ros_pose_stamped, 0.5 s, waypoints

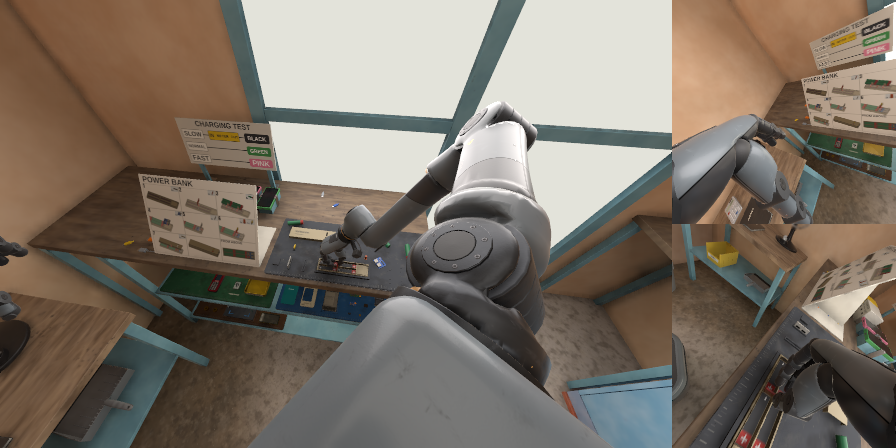R 404 -345 896, -16 -10 -98, 79 59 -19, 8, tips 17 35 123, 25 60 125, 6 59 124, -13 40 67. L 538 176 1288, 0 0 -100, -100 0 0, 96, tips 17 13 122, 29 -106 123, 6 -107 125, -18 -107 121. Base. Head -44 49. Camera 106 -55 1579, 47 -46 -75, -70 -72 0
right_pose: {position: {x: 0.4037, y: -0.3452, z: 0.8961}, orientation: {x: -0.446, y: -0.890, z: 0.082, w: 0.051}}
right_gripper: {position: 0.0085}
right_thumb: {thumb_x: 0.0167, thumb_y: 0.0347, thumb_z: 0.1235}
right_index: {index_x: 0.0247, index_y: 0.0602, index_z: 0.1250}
right_middle: {middle_x: 0.0056, middle_y: 0.0591, middle_z: 0.1242}
right_ring: {ring_x: -0.0131, ring_y: 0.0403, ring_z: 0.0666}
left_pose: {position: {x: 0.5379, y: 0.1757, z: 1.2884}, orientation: {x: -0.707, y: 0.707, z: 0.000, w: 0.000}}
left_gripper: {position: 0.0960}
left_thumb: {thumb_x: 0.0169, thumb_y: 0.0127, thumb_z: 0.1220}
left_index: {index_x: 0.0291, index_y: -0.1060, index_z: 0.1235}
left_middle: {middle_x: 0.0056, middle_y: -0.1069, middle_z: 0.1246}
left_ring: {ring_x: -0.0180, ring_y: -0.1070, ring_z: 0.1210}
base: {forward: 0.0000, left: 0.0000, turn_left: 0.000}
head: {pan: -0.774, tilt: 0.854}

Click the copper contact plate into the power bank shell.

right_pose: {position: {x: 0.4047, y: -0.3444, z: 0.8968}, orientation: {x: -0.445, y: -0.876, z: 0.162, w: 0.084}}
right_gripper: {position: 0.0087}
right_thumb: {thumb_x: 0.0168, thumb_y: 0.0344, thumb_z: 0.1235}
right_index: {index_x: 0.0243, index_y: 0.0595, index_z: 0.1250}
right_middle: {middle_x: 0.0056, middle_y: 0.0589, middle_z: 0.1242}
right_ring: {ring_x: -0.0133, ring_y: 0.0405, ring_z: 0.0664}
left_pose: {position: {x: 0.5379, y: 0.1761, z: 1.2884}, orientation: {x: -0.707, y: 0.707, z: 0.000, w: 0.000}}
base: {forward: -0.0003, left: 0.0000, turn_left: -0.001}
